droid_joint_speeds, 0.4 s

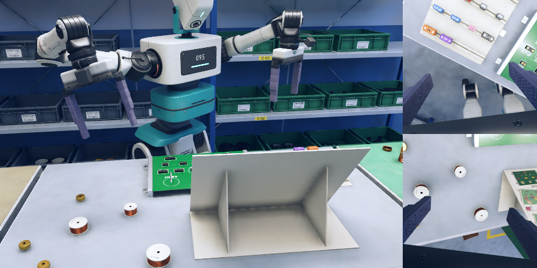R joints 39 109 -22 93 -67 89 -135, 369 -556 1093, 31 9 -95, 71 64 29, 128. L joints 115 18 -97 75 -67 98 -123, 501 82 1078, 0 0 -100, 0 -100 0, 128. Torso joints 337. Base. Camera 1116 -953 1423, -65 65 -40, 70 71 0

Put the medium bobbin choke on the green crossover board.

[0.76, -0.29, -0.97, -0.35, -0.31, 0.02, -0.15, 0.00, 0.00, 0.00, 0.00, 0.00, 0.00, 0.00, 0.00, 0.00, 0.001, 0.000, 0.000, 0.000]
